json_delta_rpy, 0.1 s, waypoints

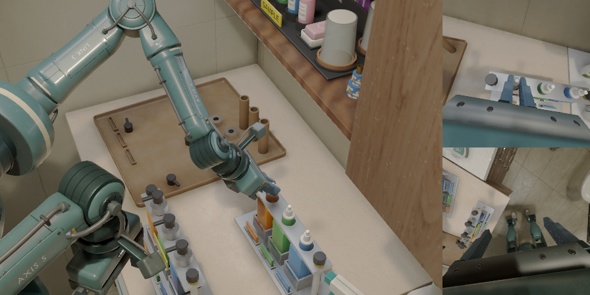R 416 -9 353, 0 0 -100, 0 -100 0, 110. L 494 452 156, 46 47 -75, 72 -70 0, 12. Base. Camera 750 -380 1063, -30 67 -67, 92 39 -2

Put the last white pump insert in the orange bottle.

{"right": {"position": {"x": 0.2, "y": 0.2, "z": -0.1}}, "left": {"position": {"x": -0.5, "y": -0.2, "z": -0.9}, "rotation": {"roll": -0.2, "pitch": 0.0, "yaw": -0.3}, "grip": 0.21}, "base": {"forward": 0.1, "left": 0.0, "turn_left": 0.0}}
